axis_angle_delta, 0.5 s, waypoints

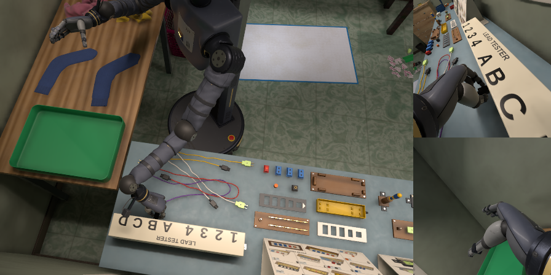R 537 -170 432, 57 82 -6, 80 -53 28, 96, tips 15 -12 123, 21 106 124, 4 106 125, -13 107 122, -28 104 102. L 569 513 60, 22 19 -96, 76 -65 5, 10, tips 12 -30 124, 15 -65 126, 7 -45 62, -10 -43 56, -22 -42 51. Base. Camera 522 787 1383, -22 -33 -92, -86 52 2

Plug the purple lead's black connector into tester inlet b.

right position: 0.0 0.0 0.0
left position: -1.1 -1.6 -0.4; rotation: 0.83 -0.56 0.08 14.2; gripper: 1.5; thumb: 0.1 0.4 0.0; index: 0.0 -0.3 0.0; middle: 0.0 0.1 0.2; ring: 0.0 0.1 0.2; little: 0.0 0.1 0.1
base: 0.0 0.0 0.0
